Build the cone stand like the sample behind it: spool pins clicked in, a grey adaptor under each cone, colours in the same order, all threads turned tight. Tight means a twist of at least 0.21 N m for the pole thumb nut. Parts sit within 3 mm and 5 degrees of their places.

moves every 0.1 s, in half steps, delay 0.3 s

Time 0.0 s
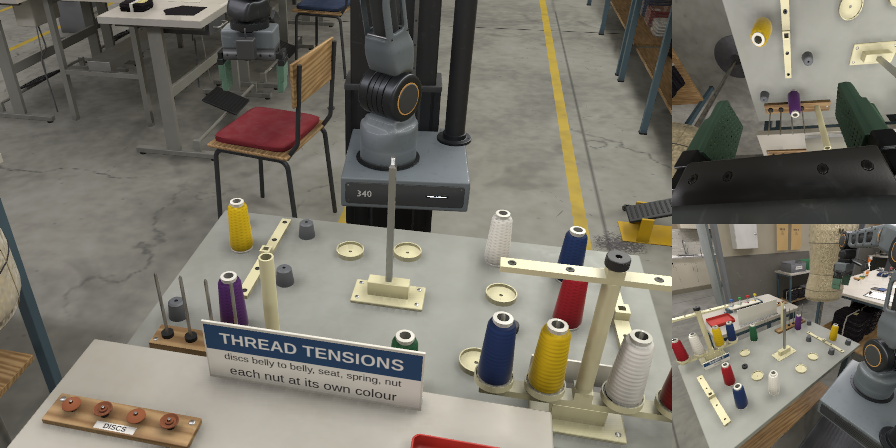C531 R463602543500600500599500488094e523554603

hold
R511502497500498500500
R526506492500496500460
R554514482504486500460
R584524474510472499460
R605532470512460500467
R614536471513452501500
R616538470517446503500
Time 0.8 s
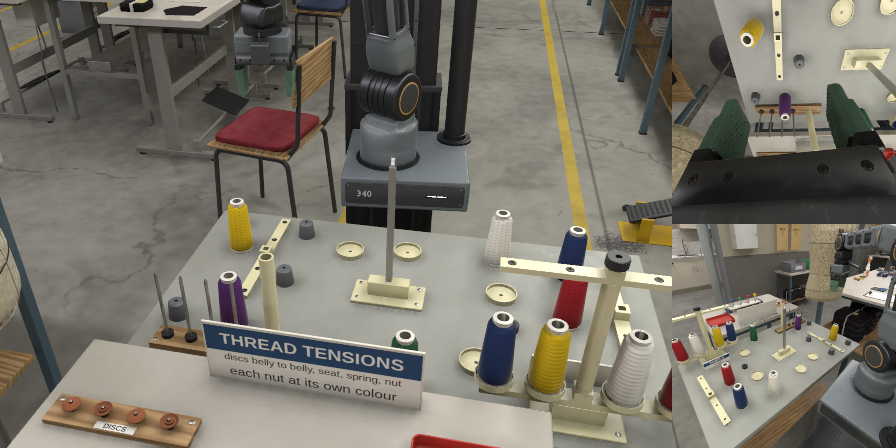C531 R475605539500600503600500500068e526554605

R616538467518442505500
R615538464517442507500
R614540466515442506500
R614542466514440508500
R613542463515440511500
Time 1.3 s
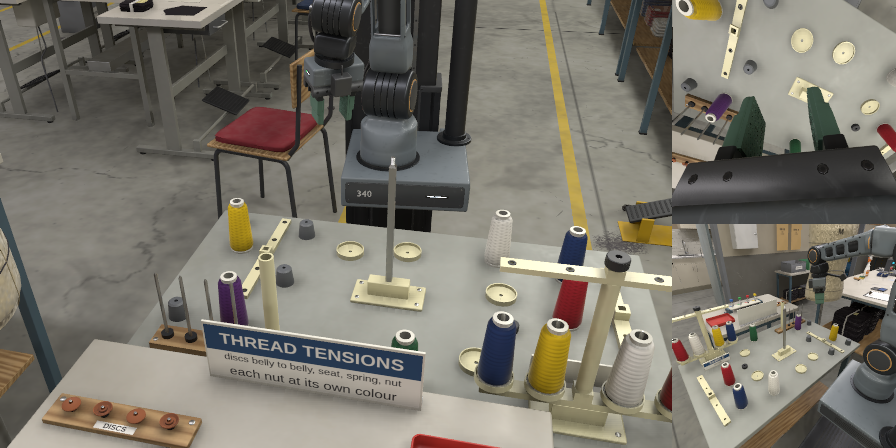C531 R505615531490598516588501547044e531554604

R613540463514440512500
R612542461511438513500
R612542461507438516500
R612544458506438517500
R612544458504438516500
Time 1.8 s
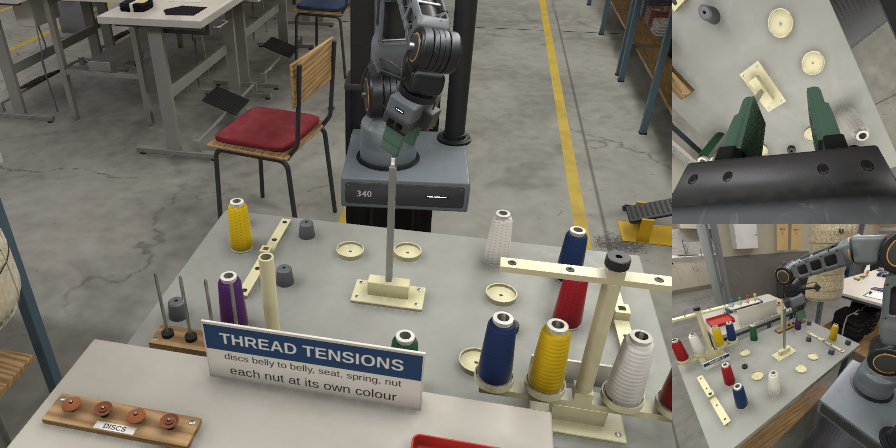C531 R536626522470594518550500587044e536556593

R613546456503438515500
R612546453500438516500
R612546453499438518500
R613548452496436519500
R611550451493436517500
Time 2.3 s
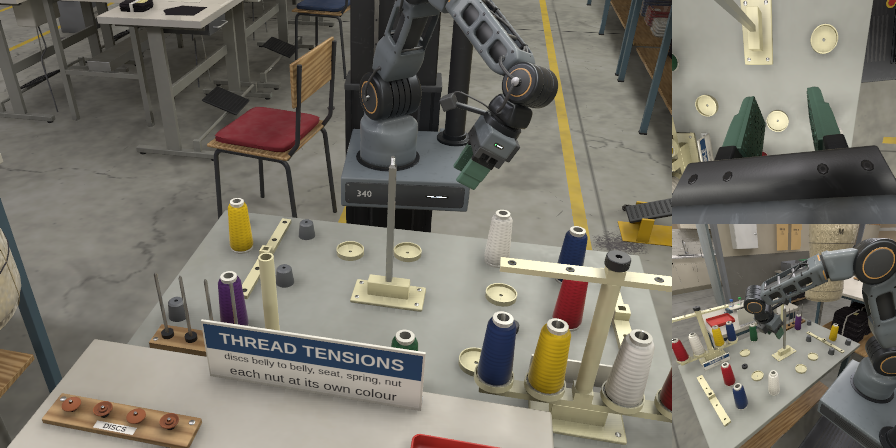C531 R566638511450587497495500600044e551563580

R613552447491436516500
R611554446489434515500
R612558444488434514500
R610560445486434513500
R606564443484434512500
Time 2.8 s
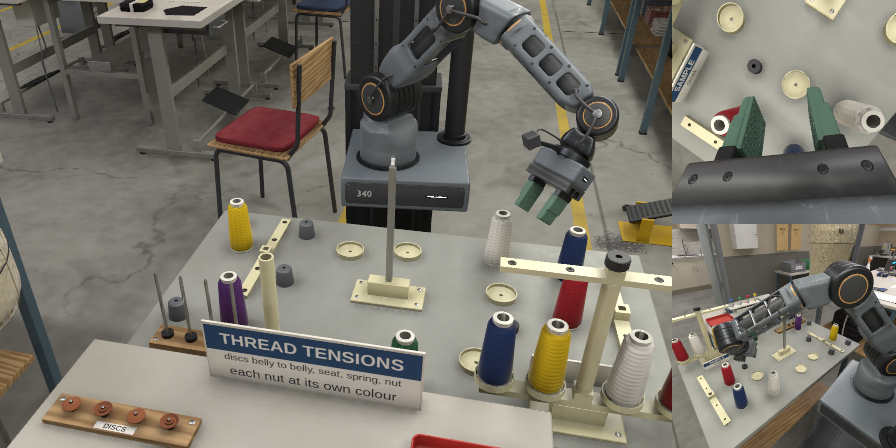C531 R596652498449577462440500580044e570575573

R603568444483436509500
R592570449485442505500
R575570458486452504500
R549560470490466501500
R527546485496482500500
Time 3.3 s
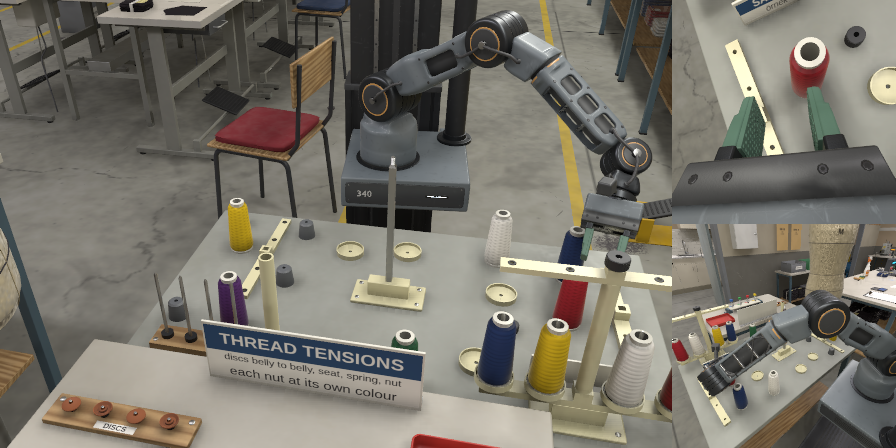C531 R624669484473565429406500535044e583591568

R509526492498492499500
hold
hold
hold
hold
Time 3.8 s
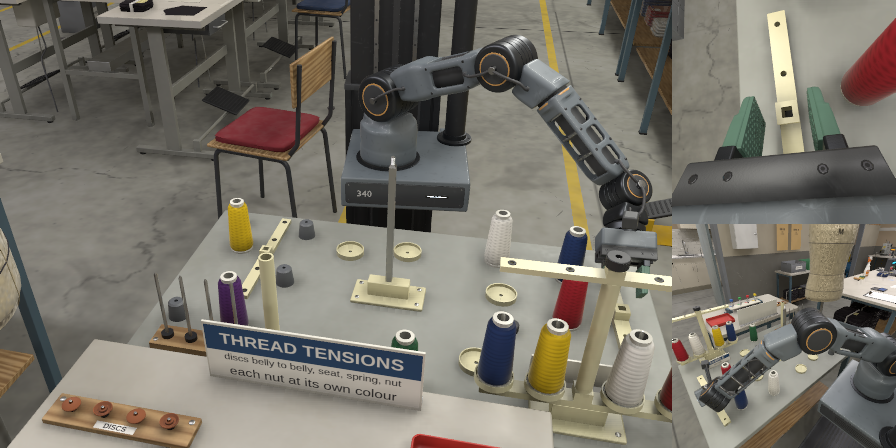C531 R631679480485562423402500519044e586599565

R500502500
R500510500
R500522500
R501536498
R501546498
R500538500
R500524500
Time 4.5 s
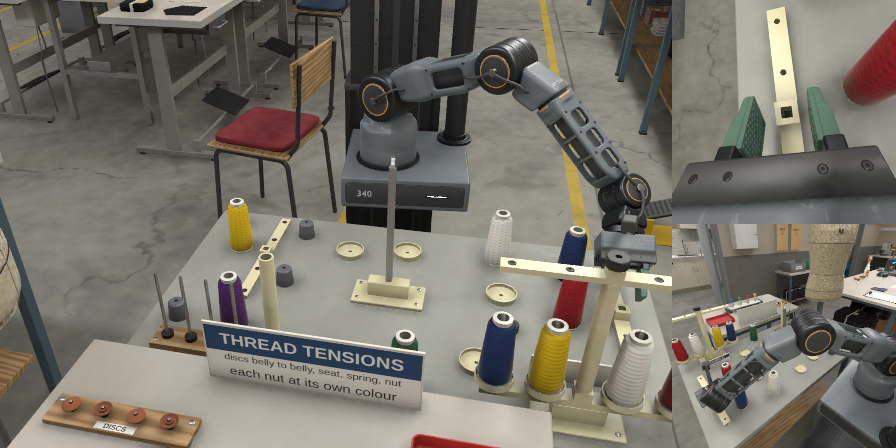C531 R631682480485562423402500519044e587602564

R500510500
hold
hold
R500500500500500500474
hold
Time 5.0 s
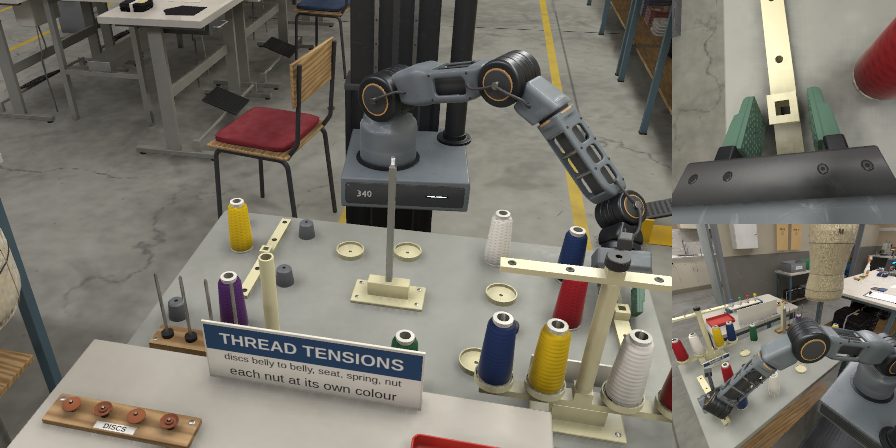C531 R631689480485562423402500519044e588606563

hold
hold
hold
hold
hold
hold
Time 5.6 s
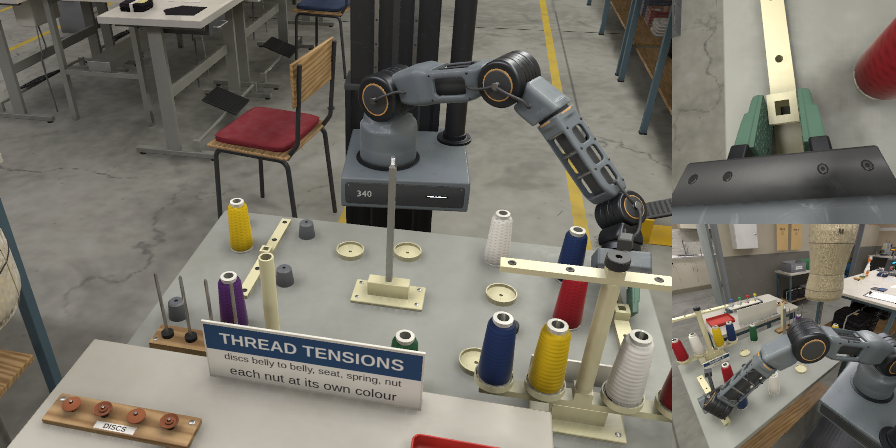C531 R631689480485562423402500519026e588606563

R499480502500500500490
R496456500500502500500
R482420495498512499500
R466396492500524500500
R446384490500536500500
R429384492499542502500
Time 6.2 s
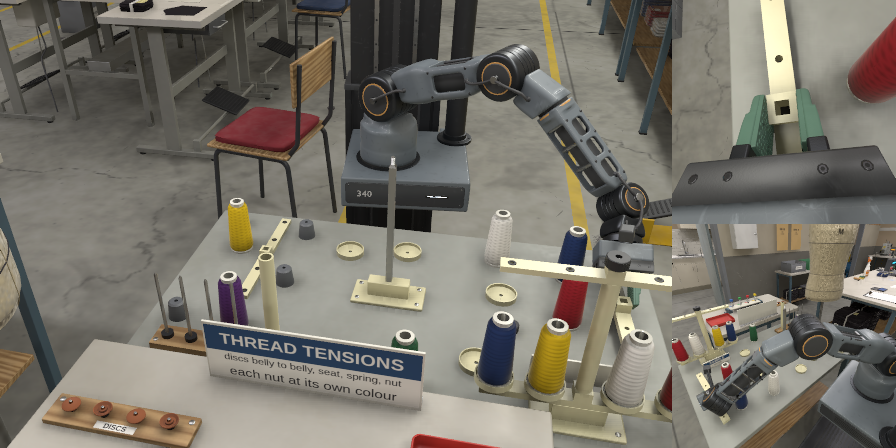C531 R630683480484562423402500520026e587603564

R417390496499546502500
R407396505497548501500
R397402510497548501500
R393410515498546503500
R388416519498546503500
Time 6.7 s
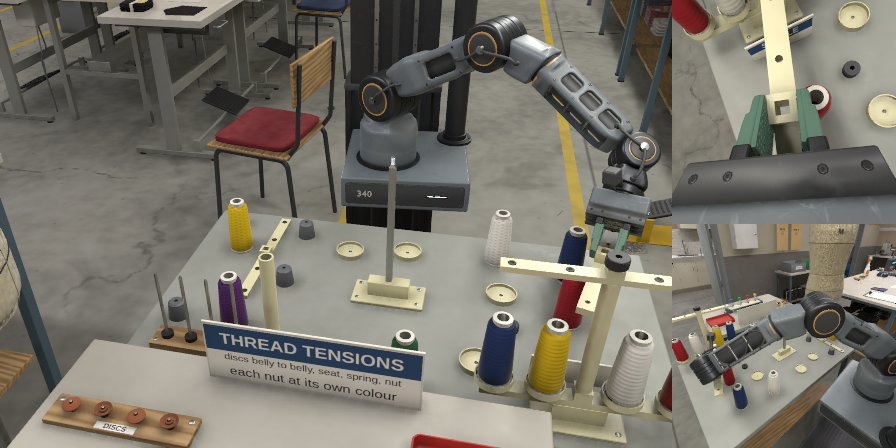C531 R610651478456561434417501557026e578587567

R385422524499548502500
R383426528499548502500
R382430529499548502500
R381434531500548500500
R380436533500548500500
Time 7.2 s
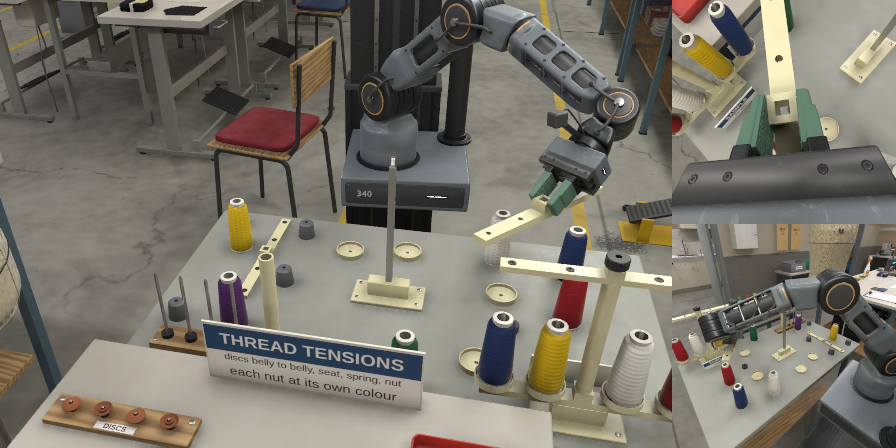C531 R581629483432560458448501585026e566575569

R379440534502548501500
R380444537500548500500
R379450539501550498500
R383460539501548498500
R401480533501540498500
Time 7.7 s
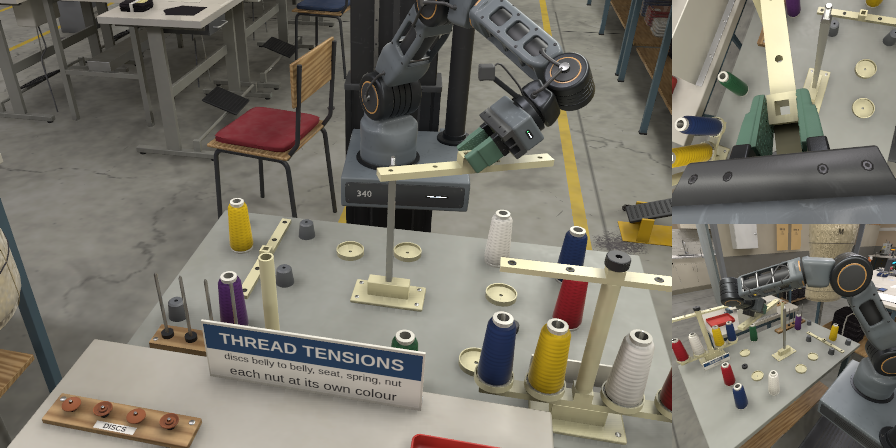C531 R549613492421560491489500599026e552567572

R425500526498532499500
R456518516500520500500
R480526507500508500500
R495518501
R500506500
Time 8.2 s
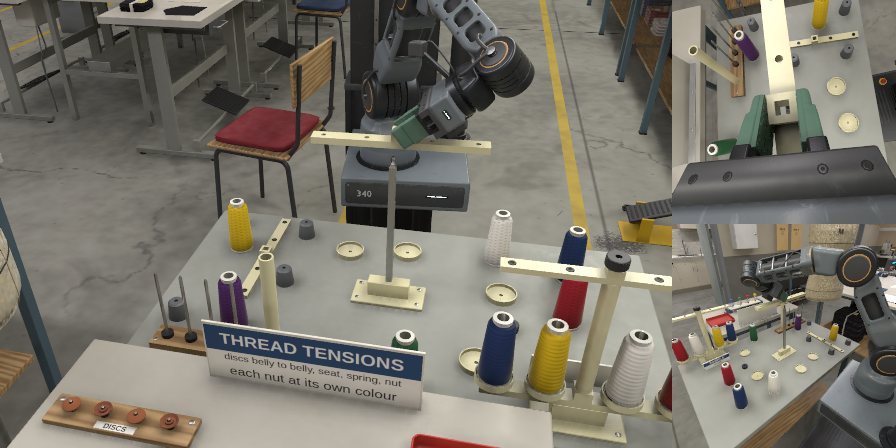C531 R526609500423562517522500598026e543565573

hold
hold
R501508498
R501516498
R501524498
R500528500
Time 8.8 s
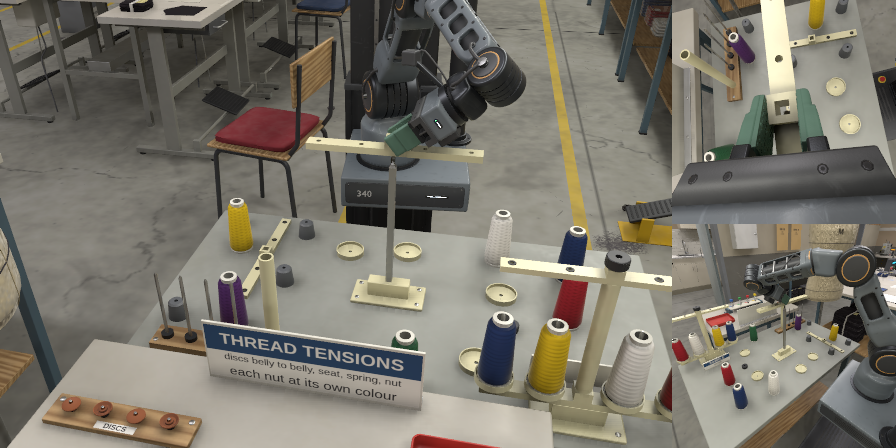C531 R526612500424562517522500598026e543565572

R500528500
R500522500
hold
R500502500
hold
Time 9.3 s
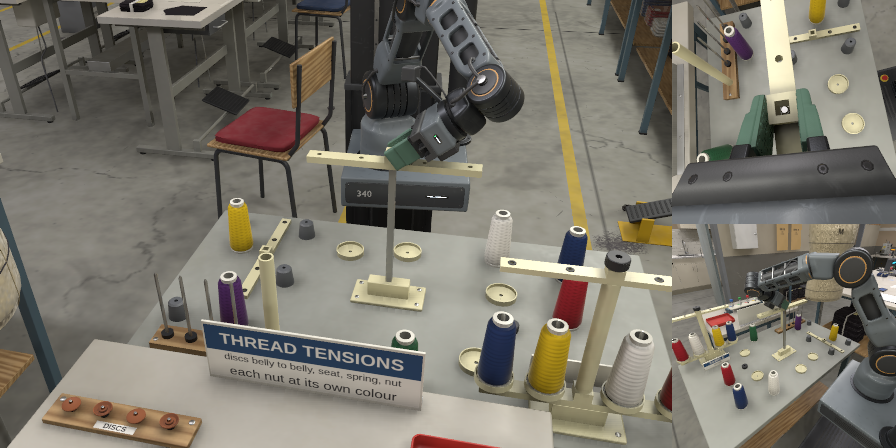C531 R526619500423562517522500598026e543566571

hold
R500512500
R500526500
R500550500
R500572500
R501588498
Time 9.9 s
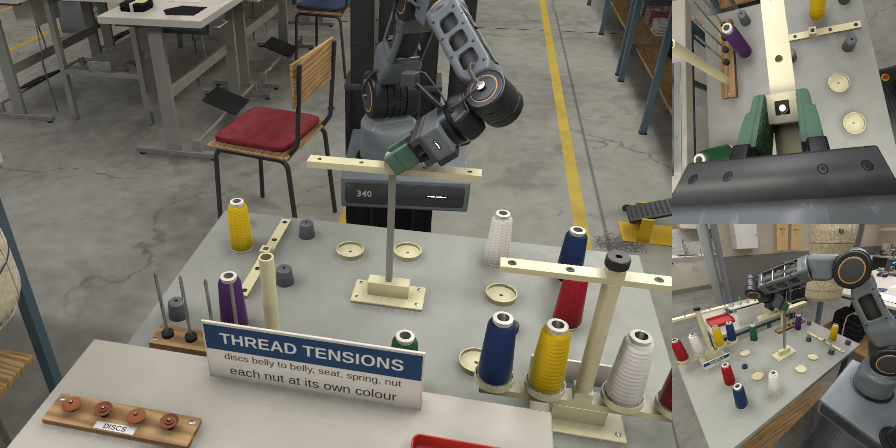C531 R526622500424562517522500598026e544567570

R500592500
R500594500
R500596500
R500594500
R500592500
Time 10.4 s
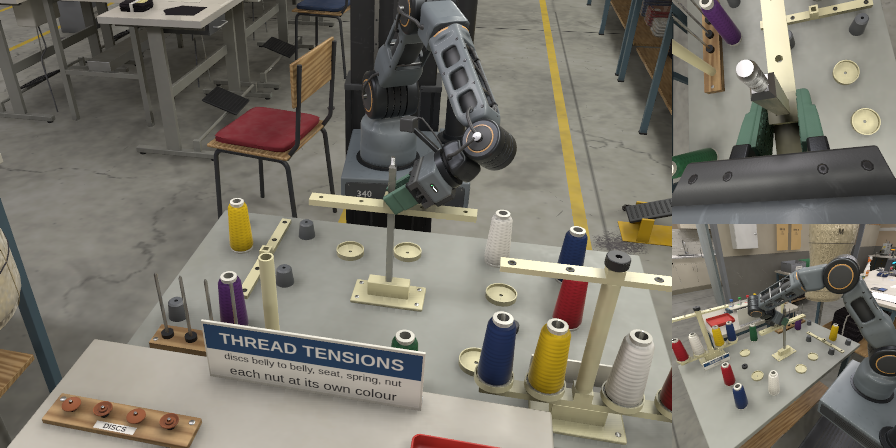C531 R526645500423562517522500597026e545572563

R500592500
R500590500
R500574500
R500556500
R500534500
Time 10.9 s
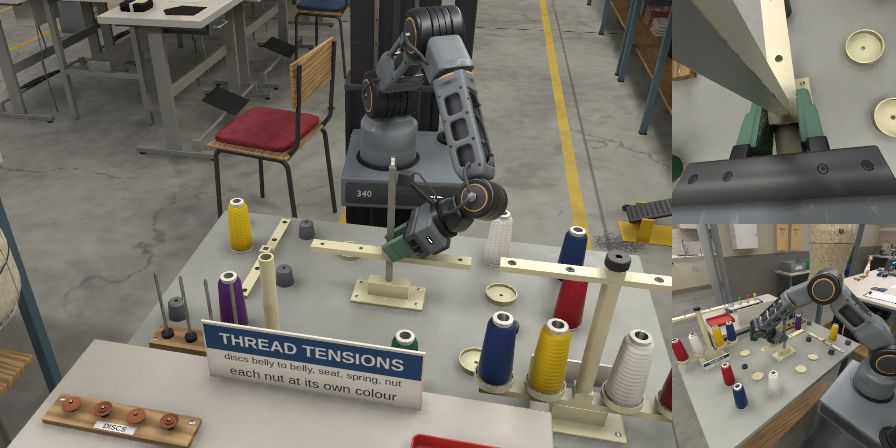C531 R526670500423562518522500597026e548583553

R501520498500500500510
R500508500500500500508
hold
R500500500
hold
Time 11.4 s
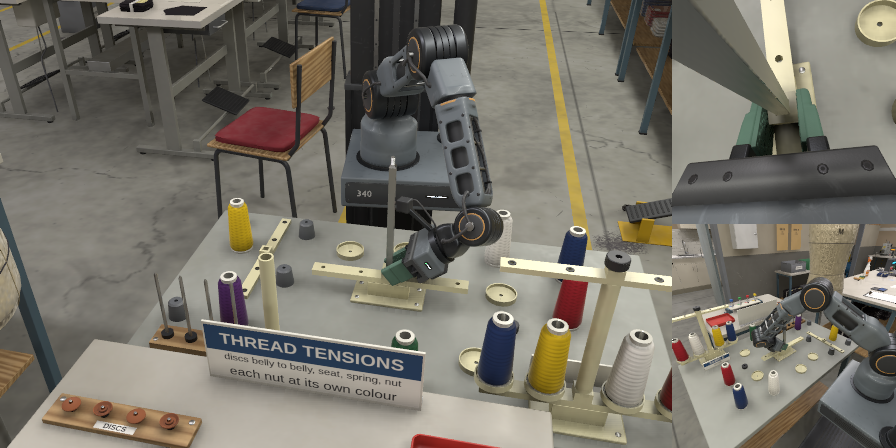C531 R526679500423562518522500597026e549588549

hold
hold
hold
R514490496
R527478493
R543466490
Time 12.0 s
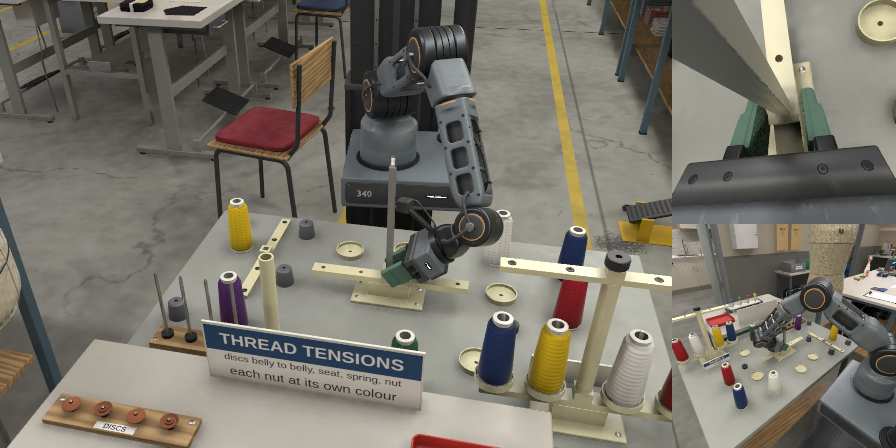C531 R526679500423562517522500597034e549588550

R545460486500500500492
R531450474499496497500
R507444460500492493500
R472442440497486485500
R439446426498480480500
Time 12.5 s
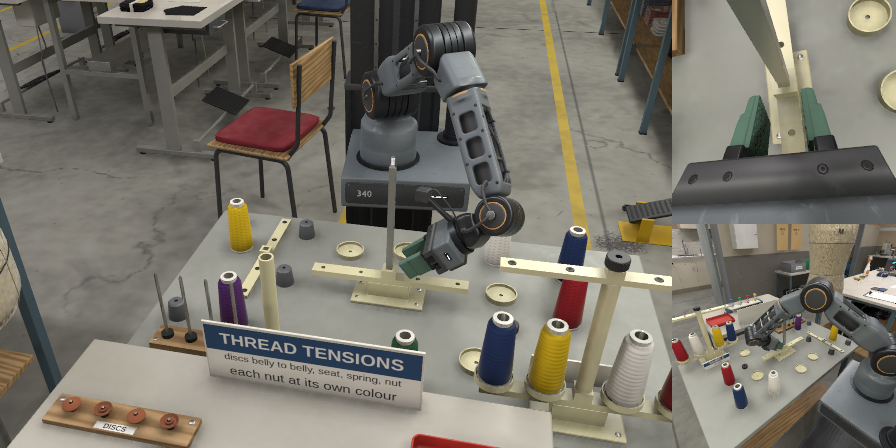C531 R535670496424562516521500598027e552587552

R412452432498476480500
R395458447498474480500
R386462462498474483500
R380468473500474484500
R380472480501472487500
